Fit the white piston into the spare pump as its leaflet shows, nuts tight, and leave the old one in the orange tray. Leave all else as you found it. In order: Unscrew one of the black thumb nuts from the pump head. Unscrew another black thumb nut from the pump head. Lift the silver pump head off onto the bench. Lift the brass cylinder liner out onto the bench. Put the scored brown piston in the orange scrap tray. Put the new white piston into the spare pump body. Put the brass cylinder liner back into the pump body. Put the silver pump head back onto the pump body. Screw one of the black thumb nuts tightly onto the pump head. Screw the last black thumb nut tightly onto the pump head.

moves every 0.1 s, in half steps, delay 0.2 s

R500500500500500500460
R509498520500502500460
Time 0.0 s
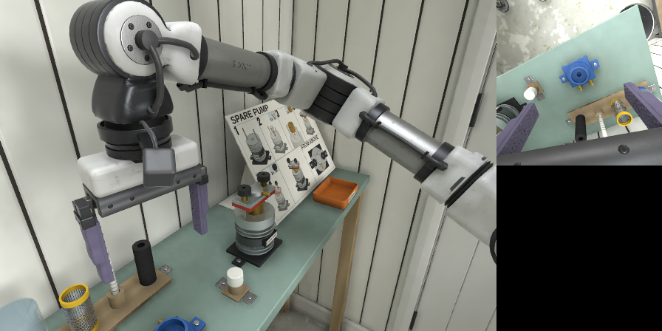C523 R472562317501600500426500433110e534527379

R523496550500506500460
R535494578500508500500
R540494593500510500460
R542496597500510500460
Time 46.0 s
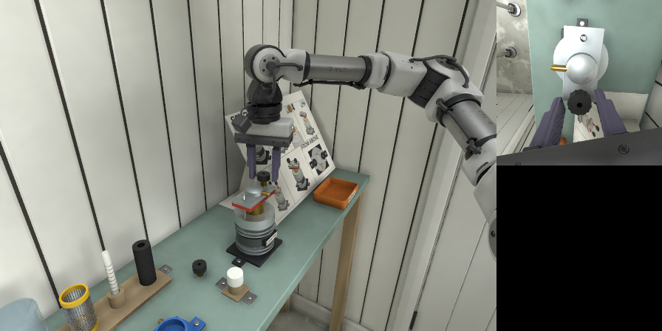C523 R507574390500600500408500540038e596526403

R500500500500608500500e500502500
R500500500500608500500e498506502
R500500500500608500500e502496498
R500500500500608502500e502496498
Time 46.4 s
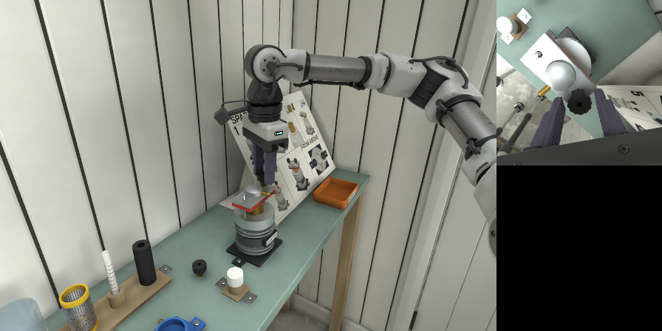C523 R507574390500600500466500594038e596527403

R500500500500610502500e502496498
R500500500500610500500e500502502
R500500500500608500500e498498500
R500500500500608500500e500502500
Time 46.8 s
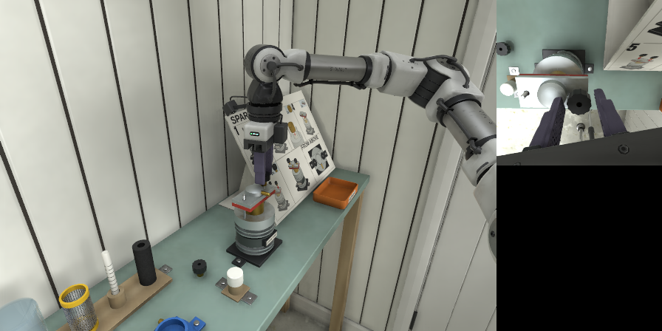C523 R507574390500600500545500589038e596526403

R500500500500608500500e500500500
R500500500500608500500e500502502
R500500500500608500500e500500500
R500500500500608500500e500506502
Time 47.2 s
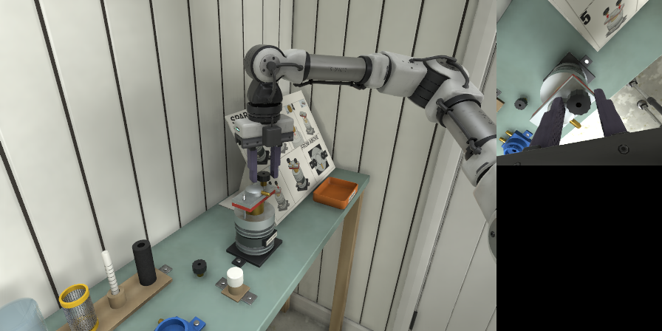C523 R507574390500600500596500528038e596527403

R500500500500608500500e500500500
R500500500500602502500
R500500500500564500500
R500500498500522500500
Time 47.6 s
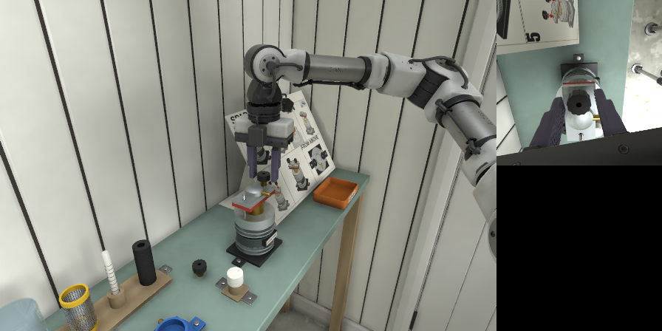C523 R507574390500600500587500450038e596527403

hold
R500500502500500500478
hold
R500500500
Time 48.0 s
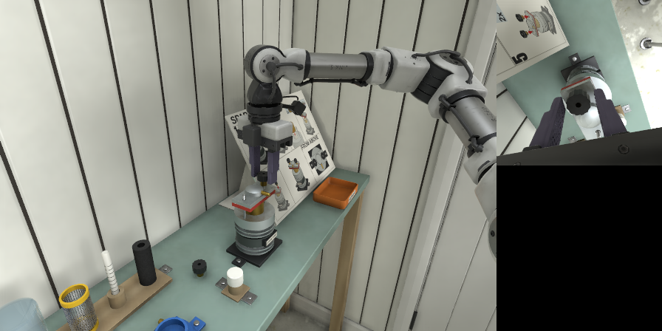C523 R507574389500600500569500428038e596524402

hold
hold
hold
R500500500500492500500
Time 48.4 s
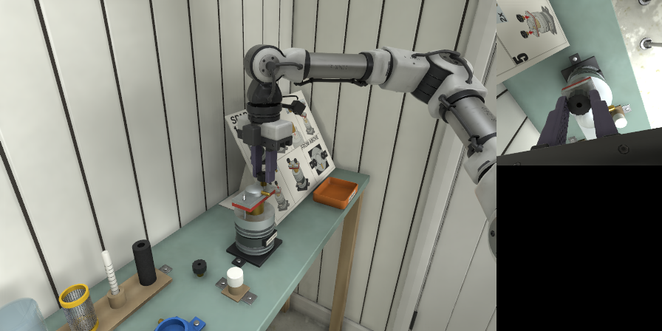C523 R507574390500600500569500427027e596524402

R500500500500454500500
R500500500500414500500e493540517
R500500500500396500500
R500500500500392500500
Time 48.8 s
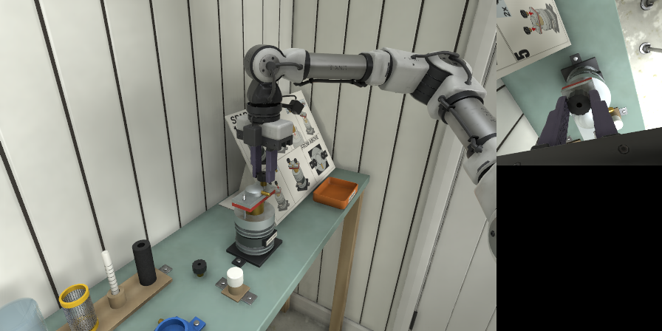C523 R507574390500600500579500438027e596525403

R500500500500392500500
R500500500500392498500e495516505
R500500500502392498500e498504502
R500500500502392498500e498504502
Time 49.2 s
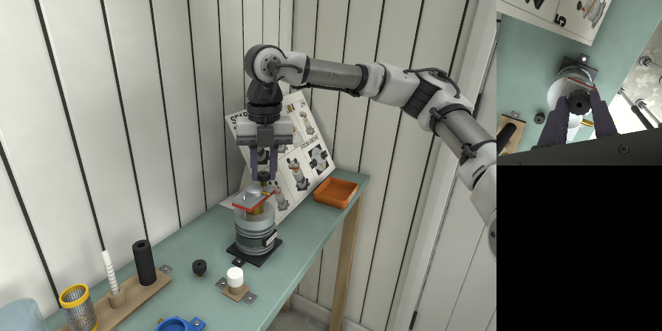C523 R507574390500600500599500513027e594534406

R500500500500390498500e500494498
R500500500500390498500
R500500500502392498500e500494498
R500498500502392498500
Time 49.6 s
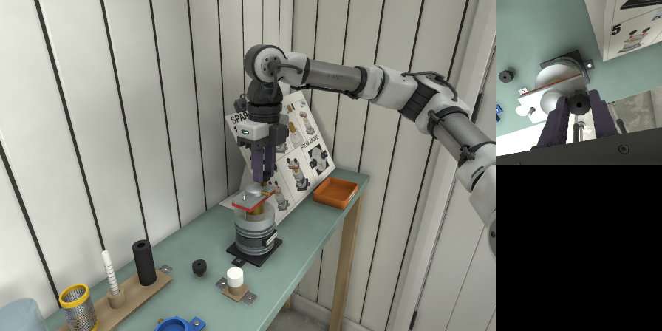C523 R507574390500600500559500581027e594535406

R500500500502392498500e500494498
R500500500502390498500e502492498
R500500500502390498500e500498500
R500500500502392500500e502496498
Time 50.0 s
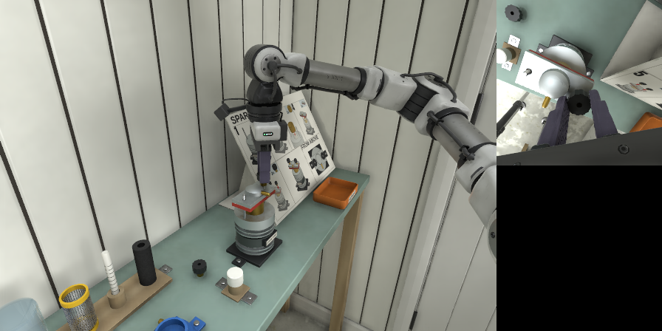C523 R507574390500600500482500598027e594535406

R500500500500392500500
R500500500500392500500e502496498
R500500500502392500500
R500500500502392500500e504494499
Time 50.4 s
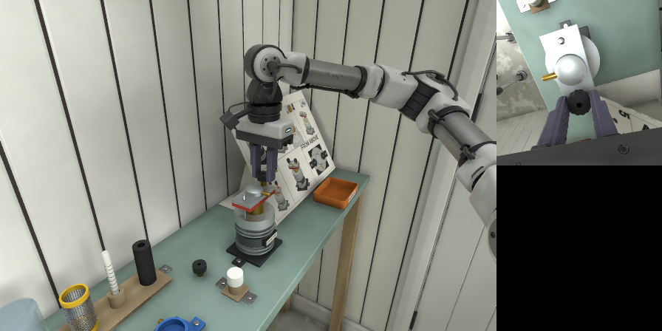C523 R507574390500600500416500554027e594536406

R500500500500390500500e502494498
R500500500500390498500e498502502
R500500500502392498500e500498500
R500500500500400500511
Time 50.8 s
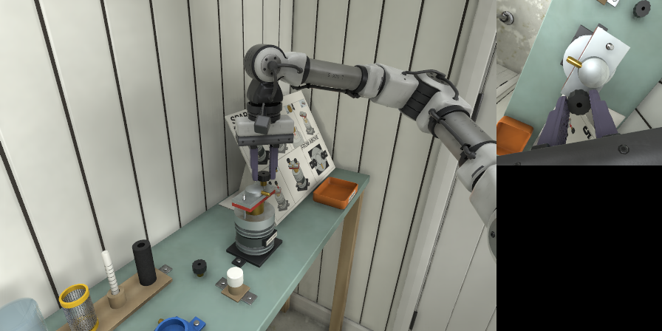C523 R507574390500600500403500476027e594534406

R500500500500436498500
hold
R500500500500496500500
hold
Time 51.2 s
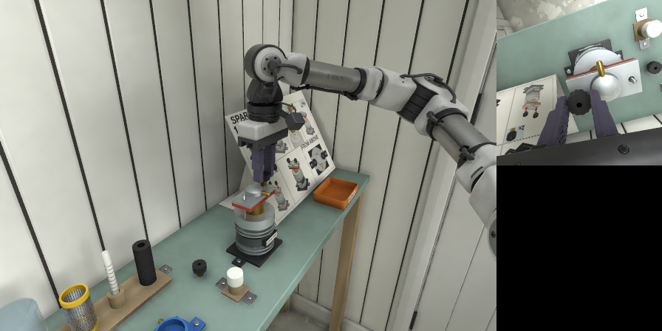C523 R507574390500600500439500420034e593536407

hold
hold
R500500500500546500500e507478493
R500500500500592500500
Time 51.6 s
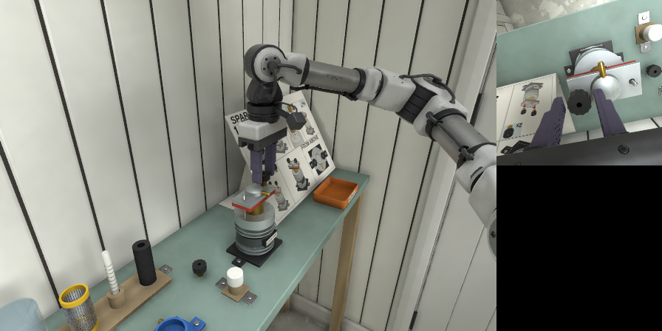C523 R507574390500600500441500419038e593537407

R502498500500608500500
R500500500500608500500
R500500500500608500500
R500500500500608502500e505488495
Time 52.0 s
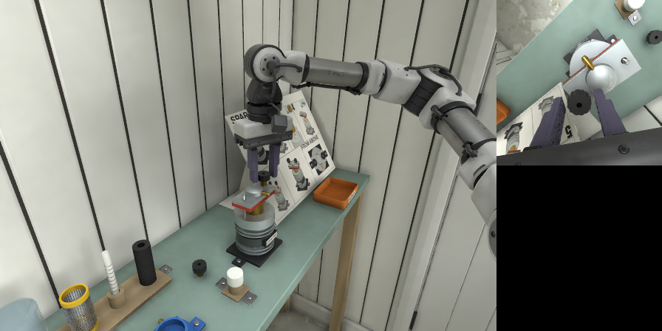C523 R507573390500600500408500461038e595531405

R500500500500608502500e505494497
R500500500500608500500e500504502
R500500500500608500500e500496498
R500500500500608502500e500504502
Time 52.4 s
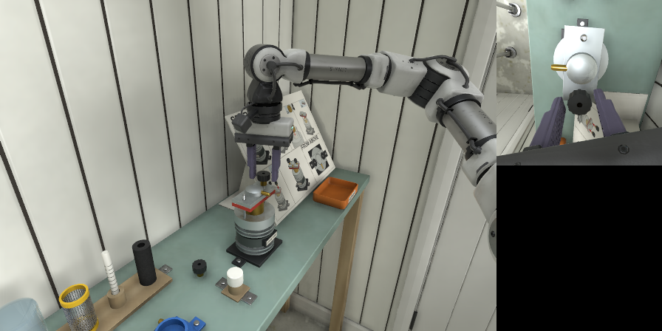C523 R507574390500600500408500540038e596526403

R500500500500610500500e502498500
R500500498500608500500e498504502
R500500498500608500500e500498498
R500500500500608500500e500506502
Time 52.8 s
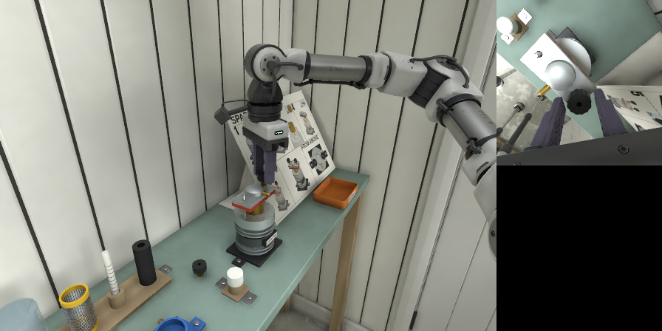C523 R507573390500600500466500594038e596526403

R500500502500610500500e500498500
R500500500500608500500e500504502
R500500500500608500500e502496498
R500500500500608500500e500506502
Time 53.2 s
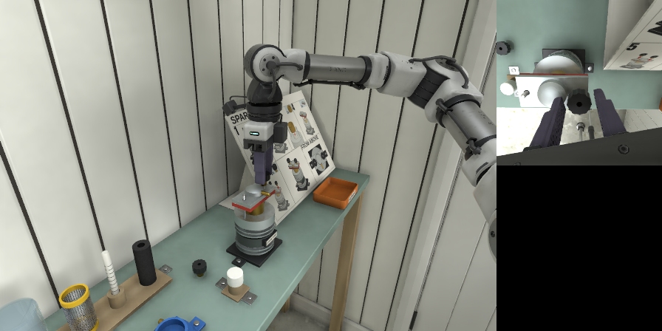C523 R507573390500600500545500589038e596526403

R500500500502610500500e500498500
R500500500502608500500e500504502
R500500500500608502500e502496498
R500500500500608502500e502498498
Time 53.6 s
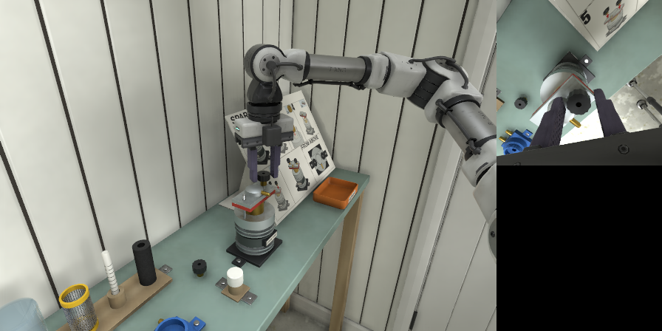C523 R507573390500600500596500528038e596527403

R500500500500608500500e500496498
R500500500500602500500
R500500500500564500500
R500500500500522500500
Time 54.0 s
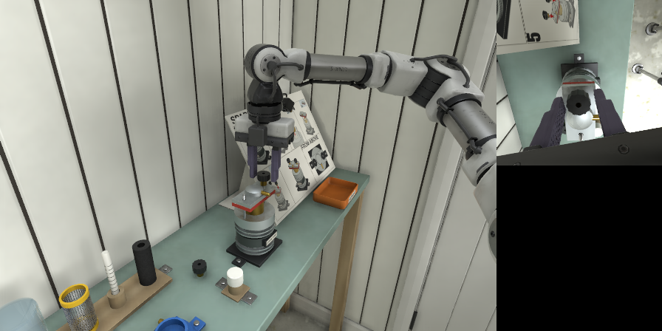C523 R507573390500600501587500450038e596526403

R500500500
R500500500500500500478
hold
hold
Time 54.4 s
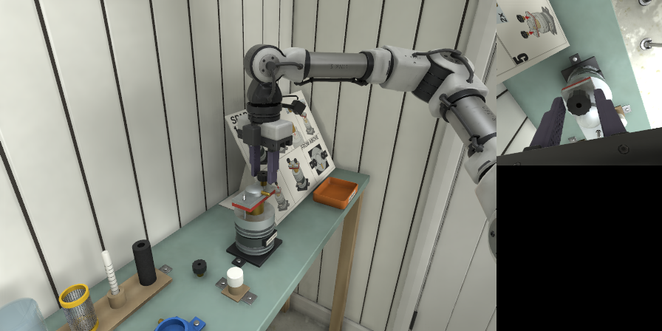C523 R507573390500600501569500428038e596523401

hold
hold
hold
R500500500498492500500
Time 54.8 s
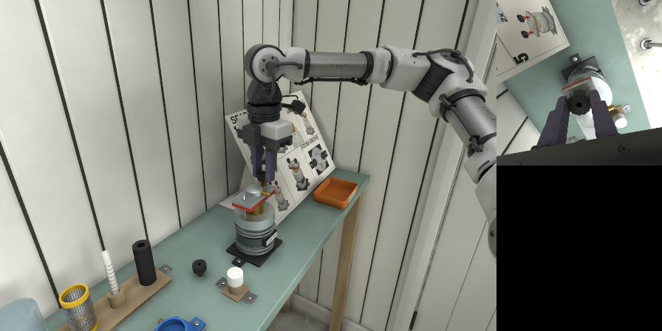C523 R507573390500600501569500427027e596523401

R500500500498454500500
R500500500500414500500e493538517
R500498500500396500500
R500498500500392500500
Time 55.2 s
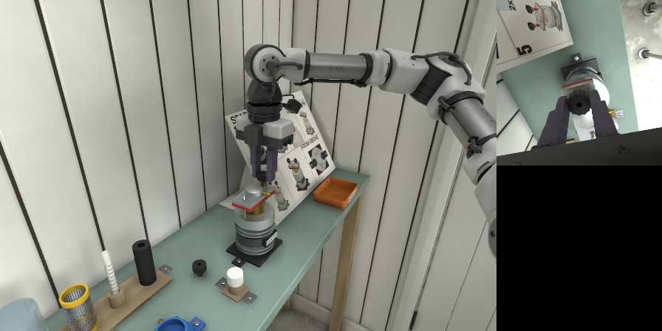C523 R507573390500600500584500445027e596525402

R500498500500392500500
R500498500500392498500
R500498500502392498500e496504501
R500496500502392500500
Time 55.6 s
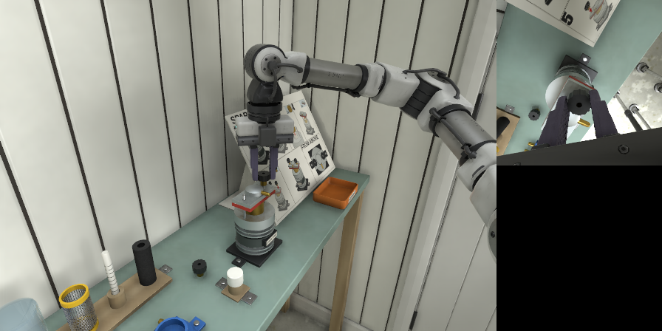C523 R507573390500600500597500523027e594534406

R500496500500390498500e500492498
R500496500500390498500
R500496500502392500500e502494498
R500496500502392500500e505490497
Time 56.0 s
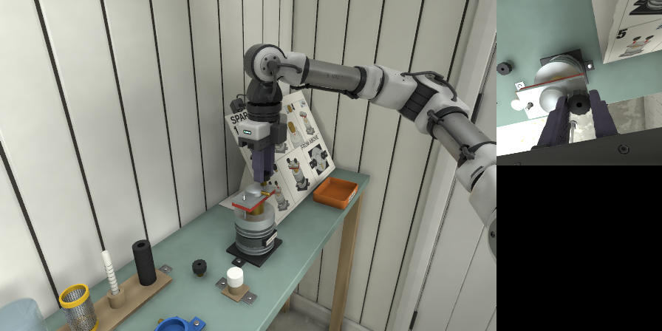C523 R507573390500600500550500587027e594535406

R500496500502392500500e498500500
R500496500502392500500e500496498
R500496500502390500500
R500496500502390500500e500492498
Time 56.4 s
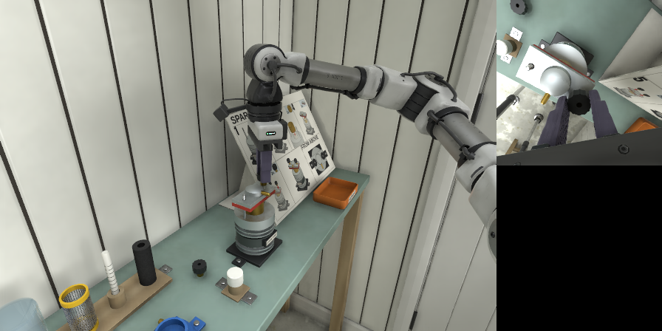C523 R507573390500600500472500596027e594535406

R500494500502392500500
R500494500502392500500e500494498
R500494500500392500500e501490496
R500494500500392500500e500500500
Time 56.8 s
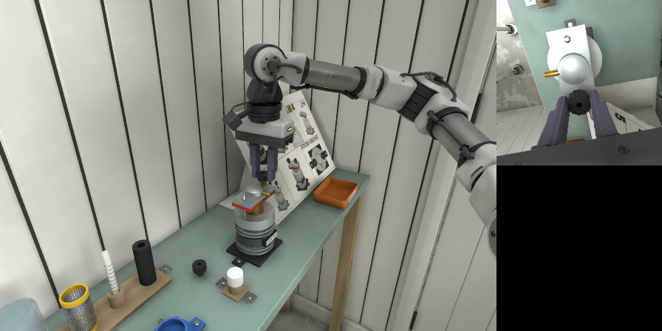C523 R507573390500600500411500545027e593536406

R500494500502390500500e500494498
R500494500502390500500
R500494500502392500500e500494498
R500496500500400498500e500492498
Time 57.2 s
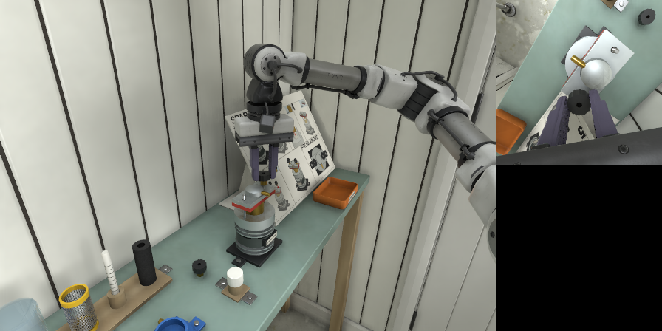C523 R507573390500600500406500466027e594535406

R502500500500436498500
hold
hold
hold
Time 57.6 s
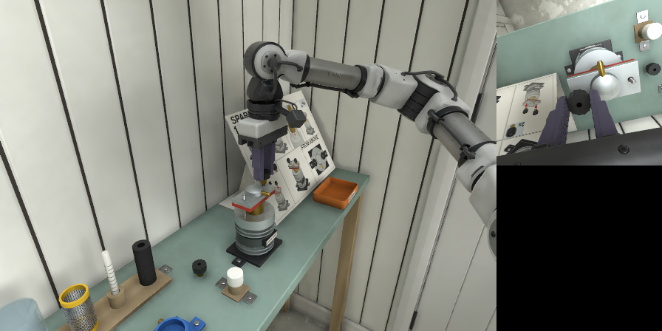C523 R507573390500600500441500420027e593535406

R494472497500500500500
R483448493
R450452482
R419474473500498500500
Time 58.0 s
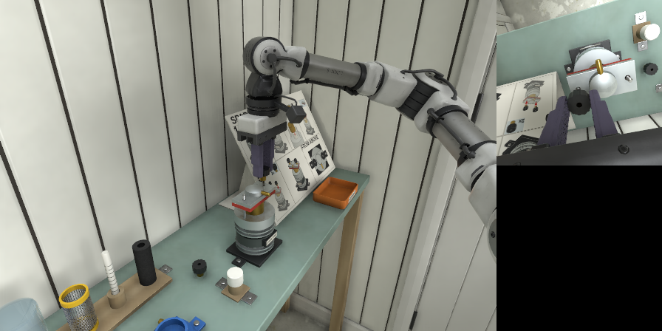C523 R506569389500600500441500420027e593534406

R406506469
R406534469
R413558472500498502500
R423576476
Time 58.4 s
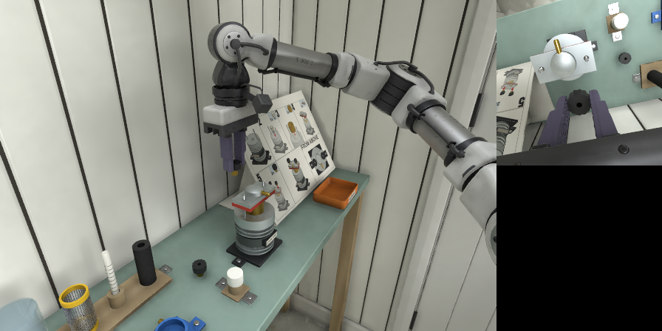C523 R489566384501600500441501419027e577530403

R438590480
R451598486
R465602491500498502500
R477602494
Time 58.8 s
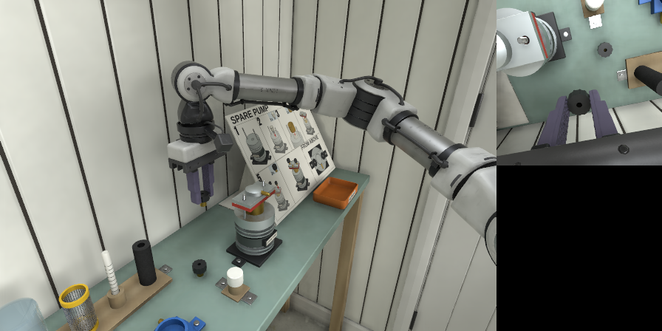C523 R474583378501600500442500418027e562536401

R486590496
R494572497500498500500
R498552500
R500534500
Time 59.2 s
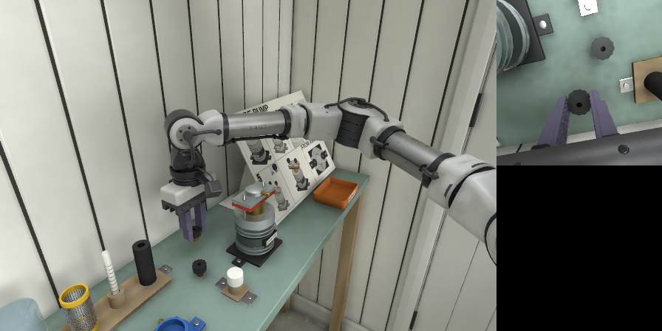C523 R469603377500600500443500418027e557547401

R500520500
R500512500500502500515
hold
R500502500500500500500
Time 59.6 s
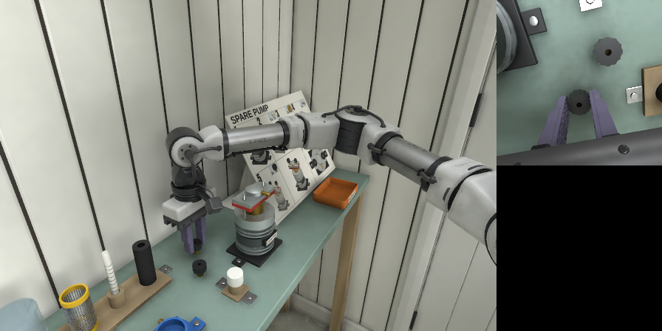C523 R469610377500600500444500417027e557551402

hold
hold
hold
hold
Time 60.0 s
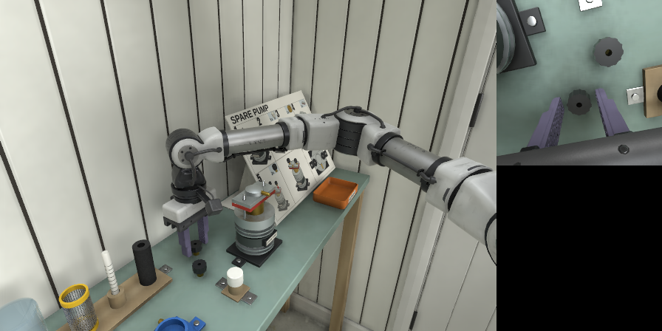C523 R469610377500600500443500418042e556551402

hold
R502464500
R506426501500500500540
R514402502500500500540
R522398503500500500540
R532398503500500500540
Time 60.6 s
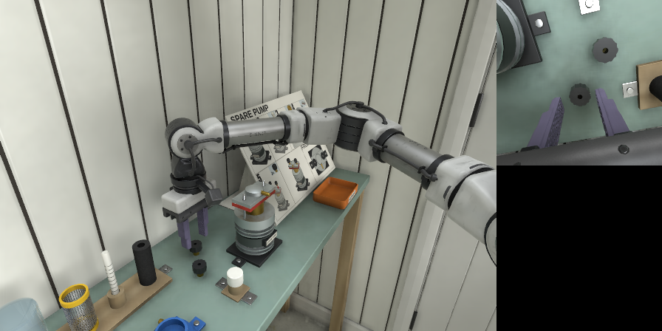C523 R470603377500600500443500418042e557547401

R544402505500500500540
R560412507500502500540
R571424509500502498528
R583442513
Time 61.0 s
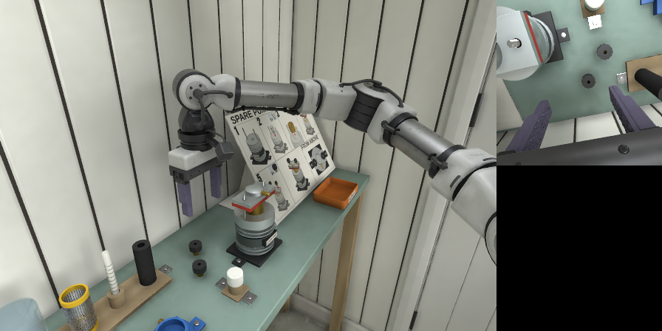C523 R477581378500600500443500418082e563537401

R589464514
R579494512
R559516509
R532518505
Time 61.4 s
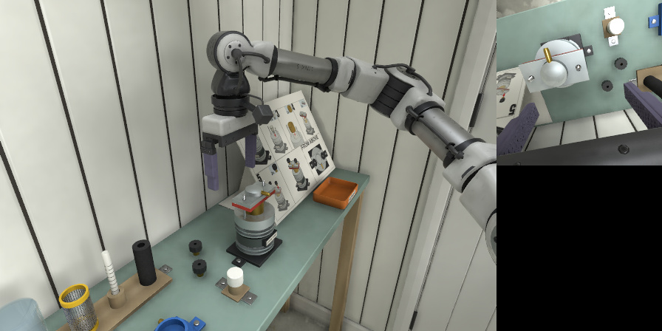C523 R494567381500600501442500418110e579531404

hold
hold
hold
R502526500
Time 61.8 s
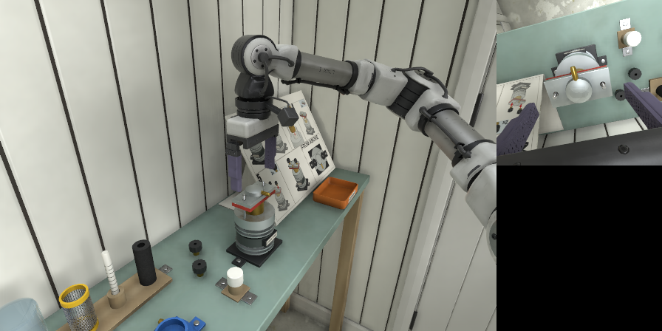C523 R502570382500600500443500418110e587533405

R502548502
R500542502
R500526502
R500520500
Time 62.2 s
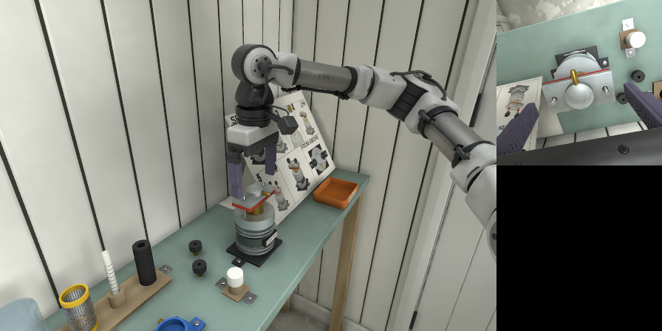C523 R502575382500600500443500418110e587535406

R500524500
R500516500
hold
hold
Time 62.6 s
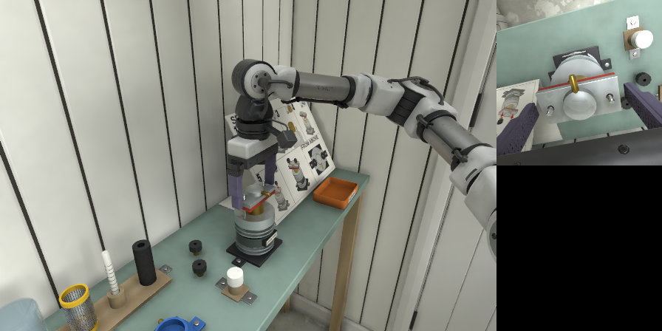C523 R502580382500600500443500418110e587538407

R500500500500500500476
hold
hold
hold
hold
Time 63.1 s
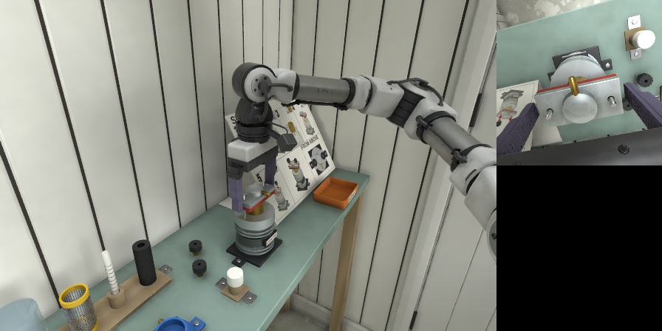C523 R502581382500600500443500418110e587538407

hold
R500492500
R500480500
R500466500e499474492
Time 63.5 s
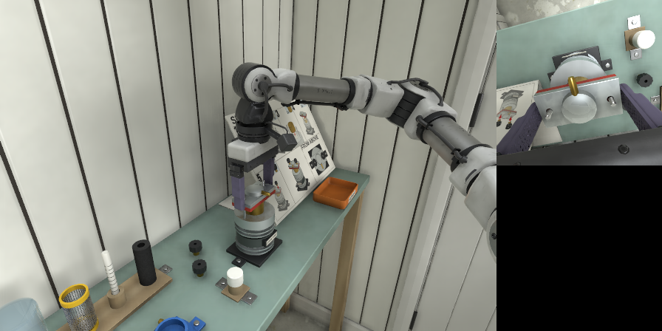C523 R502581382500600500443500418096e587538407

R500454498e499472492
R500460498e497480493
R500480500
hold
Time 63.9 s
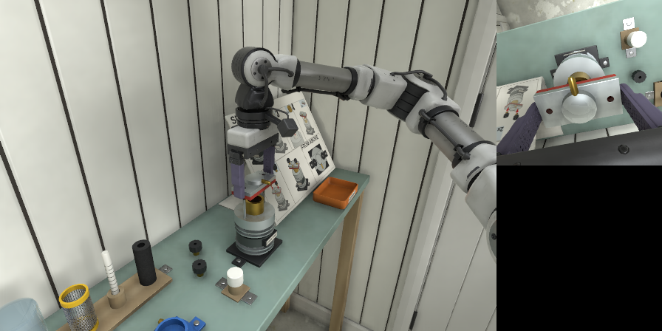C523 R502573382500600500443500418096e587534406

hold
hold
R520480515
R542462531
R564468544
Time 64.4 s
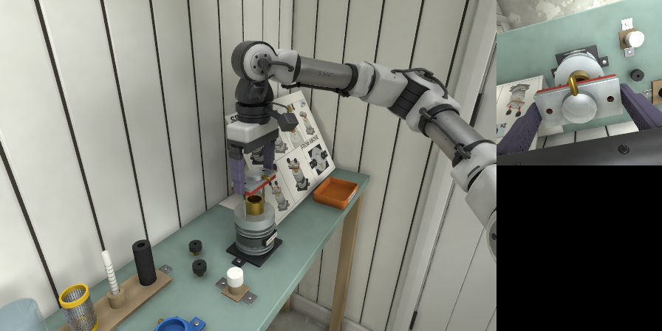C523 R502572382500600500443500418096e587533405

R577490554e583506499
R580518557e595496488
R577540554e591506488
R566562547e576530493
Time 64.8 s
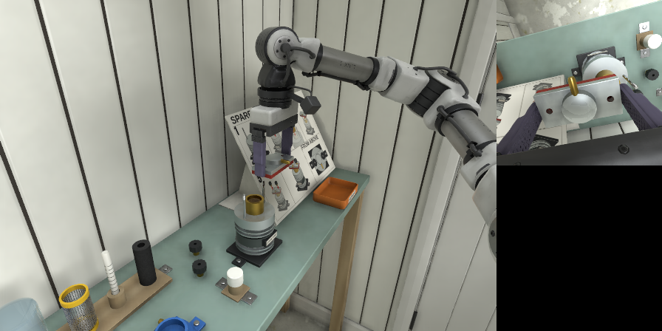C523 R515567391500600500443500418096e601533405

R553578538500498500500
R540590528
R529596521
R520596513
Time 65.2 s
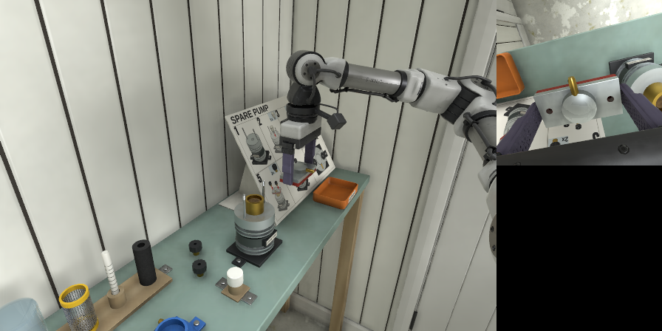C523 R529579402500600500443500418096e618539404

R513592510
R507580505
R504564503
R500544500
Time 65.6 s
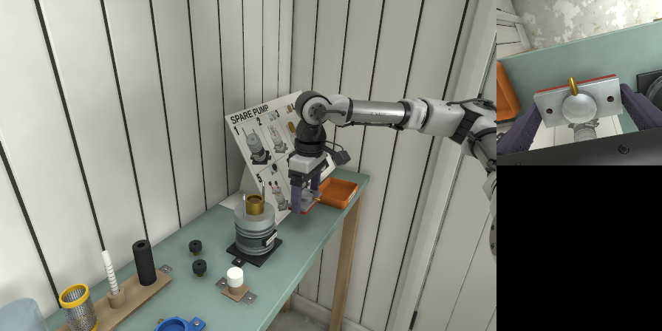C523 R534600405500600500443500418096e624550404

R500530498
R500518500
R500512500500500500514
hold
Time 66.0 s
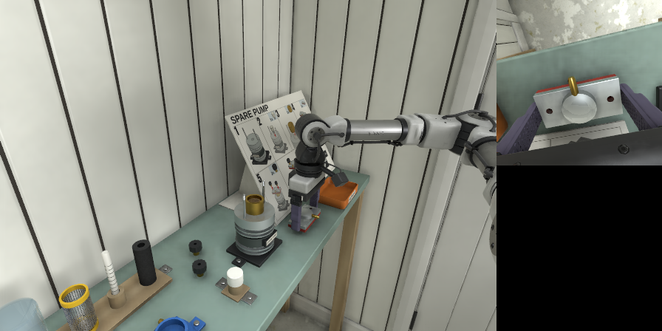C523 R534611405500600500443500418096e625556404

hold
hold
hold
hold
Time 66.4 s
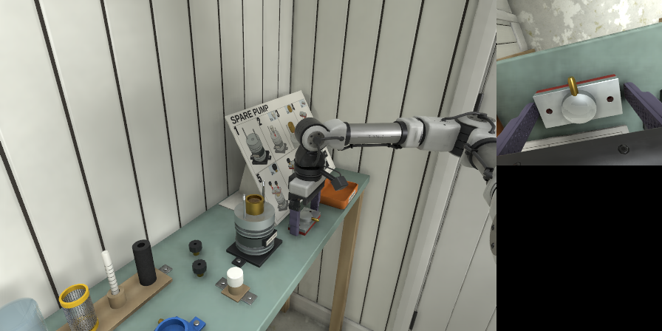C523 R534613405500600500443500418110e625557404

R500468500500508500460
R498434500500518500460
R495412495500524500460
R491406493500526500500
R487404490500526500460
